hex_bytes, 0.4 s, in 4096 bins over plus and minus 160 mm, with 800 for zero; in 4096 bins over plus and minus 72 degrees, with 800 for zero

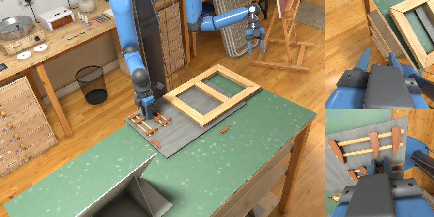R -187 999 1123, 0 100 0, -62 0 79, 24. L 403 933 1475, 0 79 -61, -100 0 0, 55. Base. Camera 1028, -7 65 75, 99 11 0

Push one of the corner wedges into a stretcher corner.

8037FB80D800800800CA78008008008008008006B2800800800
